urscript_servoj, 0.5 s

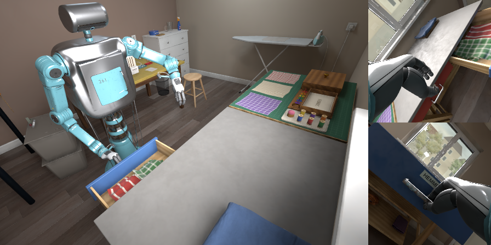R joints -16 10 -13 76 27 30 -18, 380 -220 673, 69 2 -73, 72 2 69, 0, tips 14 41 124, 20 49 124, 5 48 122. L joints 50 47 -46 114 49 -74 26, 505 197 953, 0 0 -100, -91 42 0, 34, tips 15 -23 124, 21 -71 125, 4 -71 125. Torso joints 325. Base. Camera 1135 -499 1461, -53 61 -58, 78 62 -7
servoj([-0.2724, 0.1668, -0.2324, 1.3182, 0.4780, 0.5298, -0.3127]) # right
rq_move(255) # right
set_thumb([0.014, 0.041, 0.124]) # right
set_index([0.020, 0.049, 0.124]) # right
set_middle([0.005, 0.048, 0.122]) # right
servoj([0.8750, 0.8230, -0.7998, 1.9893, 0.8502, -1.2859, 0.4538]) # left
rq_move(166) # left
set_thumb([0.015, -0.023, 0.124]) # left
set_index([0.021, -0.071, 0.125]) # left
set_middle([0.004, -0.071, 0.125]) # left
set_torso([0.325])
set_base([0.000, 0.000, 0.0000])

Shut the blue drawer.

servoj([-0.1522, 0.1326, -0.2001, 1.2758, 0.4881, 0.4272, -0.3369]) # right
set_thumb([0.019, 0.073, 0.108]) # right
set_index([0.020, 0.033, 0.116]) # right
set_middle([0.005, 0.045, 0.120]) # right
servoj([0.8733, 0.8236, -0.7997, 1.9867, 0.8509, -1.2827, 0.4517]) # left
rq_move(165) # left
set_index([0.021, -0.072, 0.125]) # left
set_base([0.000, 0.000, 0.0001])
